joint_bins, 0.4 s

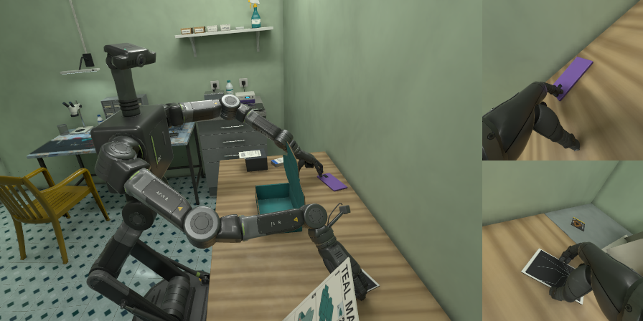R joints 60 28 -50 50 17 -71 87, 675 -385 866, 20 7 -98, 44 -90 3, 59, tips 17 10 125, 23 81 125, 7 86 125, -10 40 61, -21 39 55. L joints 90 28 -121 61 68 -31 56, 673 236 869, 5 0 -100, -100 0 -5, 96, tips 15 12 123, 24 -106 124, 6 -107 125, -10 -40 66, -21 -39 60. Torso joints 332. Base. Camera 437 -946 1548, -6 90 -44, 100 3 -8

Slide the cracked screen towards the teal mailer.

104 168 124 196 153 141 101 150 128 126 128 128 129 128 128 129 128 127 129 129 128 128 129 139 132 131 135 134 118 123 245 128 125 128 128 130 128 129 126 127 128 128 128 128 128 128 127 128 128 128
